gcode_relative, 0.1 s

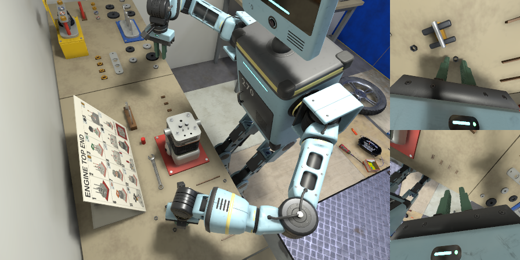R 397 -328 282, 0 1 -100, 71 -71 -1, 21. L 539 301 28, 1 0 -100, -87 50 0, 27. Base. Camera 653 502 920, -30 -51 -81, -91 40 8

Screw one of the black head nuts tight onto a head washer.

T2 G91 G1 X0.1 Y0.0 Z-1.3 A0.0 B0.0 C2.0 S26.9
